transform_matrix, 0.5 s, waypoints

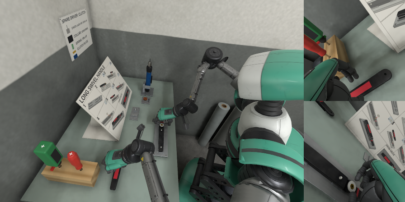R 475 7 22, 12 -15 -98, 91 41 5, 14, tips 17 26 106, 17 68 108, 6 44 74, -10 41 63, -22 40 57. L 538 325 40, 1 0 -100, -91 -41 -1, 37, tips 15 -21 124, 23 -72 125, 6 -73 125, -10 -40 66, -22 -39 60. Base. Camera 327 508 661, 30 -68 -67, -87 -48 9
right matrix: -0.399 0.909 0.120 0.475 0.899 0.414 -0.146 0.007 -0.183 0.050 -0.982 0.022; gripper: 0.014; thumb: 0.017 0.026 0.106; index: 0.017 0.068 0.108; middle: 0.006 0.044 0.074; ring: -0.010 0.041 0.063; little: -0.022 0.040 0.057
left matrix: 0.407 -0.913 0.006 0.538 -0.914 -0.407 0.000 0.325 0.003 -0.006 -1.000 0.040; gripper: 0.037; thumb: 0.015 -0.021 0.124; index: 0.023 -0.072 0.125; middle: 0.006 -0.073 0.125; ring: -0.010 -0.040 0.066; little: -0.022 -0.039 0.060
base: 0.000 0.000 0.000

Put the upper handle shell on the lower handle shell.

right matrix: -0.399 0.909 0.120 0.474 0.899 0.414 -0.146 0.007 -0.183 0.050 -0.982 0.035; thumb: 0.018 0.027 0.106; ring: -0.010 0.040 0.065; little: -0.021 0.039 0.059
left matrix: 0.407 -0.914 0.006 0.539 -0.914 -0.407 0.000 0.323 0.003 -0.006 -1.000 0.026; little: -0.021 -0.039 0.059
